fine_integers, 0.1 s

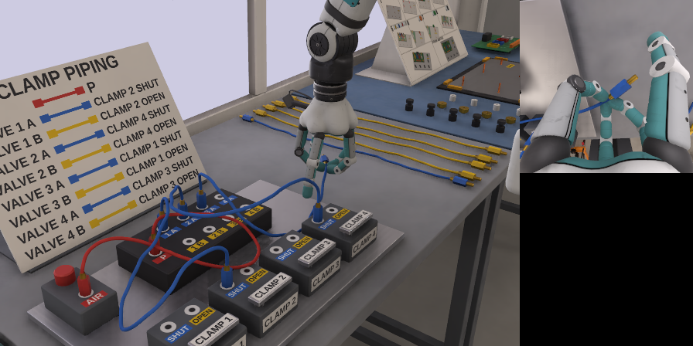R 552 -18 51, -1 1 -100, -85 -52 0, 3, tips 0 -9 133, 89 -29 145, 6 8 132, -6 8 133, -93 -30 144. Base. Camera -2 843 558, 57 -69 -45, -77 -64 -1
55164,-1849,5138,-27375,15345,122,311,0,-892,13279,8915,-2936,14521,552,806,13234,-623,779,13281,-9289,-2995,14375,0,0,0

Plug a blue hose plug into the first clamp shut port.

55497,-799,7967,-29214,11350,403,0,0,-142,12628,8935,-2918,14485,151,256,12733,-123,129,12730,-9126,-3010,14458,-2,5,3
